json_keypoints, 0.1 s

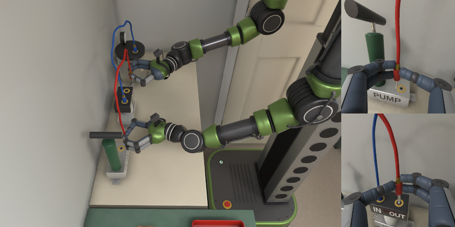R 617 -34 1046, 97 25 1, 25 -97 6, 7, tips 0 -12 126, 12 11 130, -12 13 130. L 617 203 980, 98 19 -4, 19 -98 -5, 6, tips 0 10 125, 12 -12 130, -12 -13 130. Base. Camera 455 701 1662, 1 -66 -75, -100 -1 0
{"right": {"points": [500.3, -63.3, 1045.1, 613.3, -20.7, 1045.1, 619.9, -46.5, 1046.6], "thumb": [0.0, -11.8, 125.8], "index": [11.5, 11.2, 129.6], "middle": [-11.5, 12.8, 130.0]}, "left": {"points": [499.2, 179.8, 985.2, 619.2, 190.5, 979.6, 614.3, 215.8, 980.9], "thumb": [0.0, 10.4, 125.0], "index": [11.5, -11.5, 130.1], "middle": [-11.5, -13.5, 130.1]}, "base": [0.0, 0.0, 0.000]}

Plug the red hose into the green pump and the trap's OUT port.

{"right": {"points": [523.1, -57.2, 1042.8, 636.8, -17.6, 1043.1, 641.8, -36.9, 1044.2], "thumb": [0.0, 1.7, 117.4], "index": [11.5, -0.6, 122.9], "middle": [-11.5, -0.9, 122.6]}, "left": {"points": [523.8, 168.5, 980.8, 643.4, 181.6, 974.4, 639.6, 201.2, 975.3], "thumb": [0.0, -2.2, 117.3], "index": [11.5, 1.6, 122.0], "middle": [-11.5, 0.4, 122.4]}, "base": [0.1, 0.0, 0.000]}
